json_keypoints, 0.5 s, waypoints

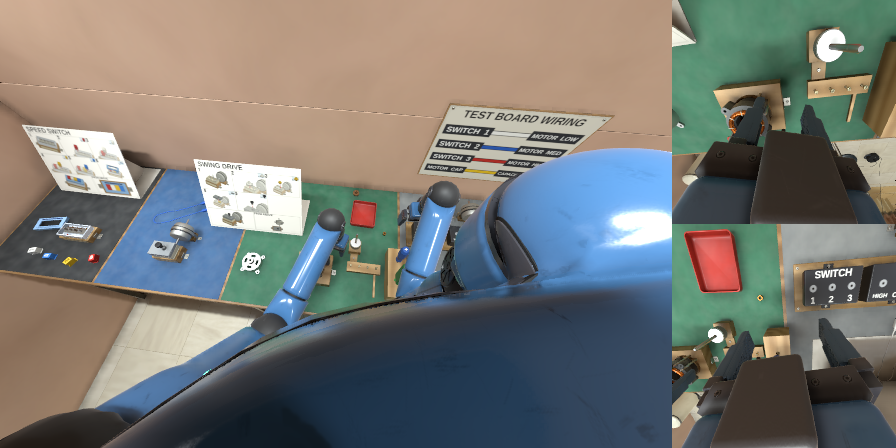R 347 -436 1048, 19 -8 -98, -40 -92 0, 94. L 388 -143 975, 3 -4 -100, -73 -68 1, 54. Base. Camera 91 -26 1740, 45 -19 -87, -39 -92 0
{"right": {"points": [323.8, -426.7, 1165.1, 369.6, -384.3, 1047.8, 323.7, -488.6, 1047.5]}, "left": {"points": [383.8, -138.4, 1095.2, 360.5, -168.6, 975.5, 414.6, -118.4, 975.1]}, "base": [0.0, 0.0, 0.000]}

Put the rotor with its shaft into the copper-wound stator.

{"right": {"points": [323.6, -426.6, 1165.2, 369.5, -384.1, 1048.0, 323.5, -488.4, 1047.6]}, "left": {"points": [383.1, -201.4, 1099.8, 367.4, -225.3, 980.5, 411.6, -199.5, 980.5]}}
